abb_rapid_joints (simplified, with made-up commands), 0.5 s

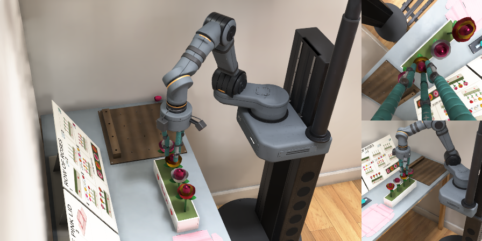R joints 27 -66 17 101 -21 73 18, 463 144 177, 0 -1 -100, -3 100 -1, 31. Torso joints 717. Base. Camera 821 1331 1332, -23 -74 -63, -96 27 5
MoveAbsJ [26.6,-66.3,17.2,101.3,-20.7,72.8,18.1], v10, fine, tool0;
g_MoveTo 30.5;
Set_torso [717.1];
Set_base [0.0,0.0,0.0];

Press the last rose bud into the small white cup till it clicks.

MoveAbsJ [32.5,-64.3,7.8,105.1,-24.3,79.8,6.2], v200, fine, tool0;
g_MoveTo 47.5;
Set_base [0.0,0.1,0.0];
